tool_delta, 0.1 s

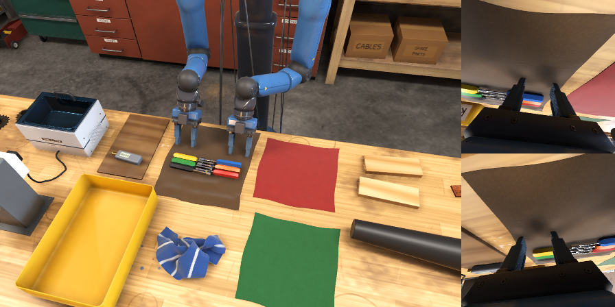R -202 901 780, -13 86 -49, 97 0 -25, 50. L -7 901 730, -13 86 -49, 97 0 -25, 50. Camera 1799, -3 78 62, 100 4 0

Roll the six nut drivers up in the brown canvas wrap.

R503500502500501499501 L503500502500501500500
